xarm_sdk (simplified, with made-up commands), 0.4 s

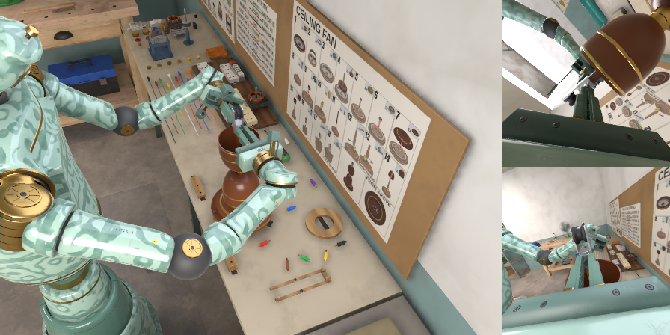R 555 -30 373, -8 100 2, 100 8 -1, 10. L 554 38 369, 0 -100 1, 85 0 -53, 2. Base. Camera 250 -867 1103, 26 67 -70, 93 -37 -1
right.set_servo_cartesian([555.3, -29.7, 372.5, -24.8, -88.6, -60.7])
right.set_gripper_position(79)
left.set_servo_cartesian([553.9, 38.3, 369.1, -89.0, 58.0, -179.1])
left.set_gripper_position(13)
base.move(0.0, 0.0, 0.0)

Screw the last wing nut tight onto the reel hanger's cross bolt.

right.set_servo_cartesian([556.3, -29.9, 371.8, -27.9, -88.7, -57.8])
right.set_gripper_position(1)
left.set_servo_cartesian([553.3, 37.3, 366.9, 89.3, 72.0, -0.9])
left.set_gripper_position(0)
base.move(-0.1, 0.0, 0.0)
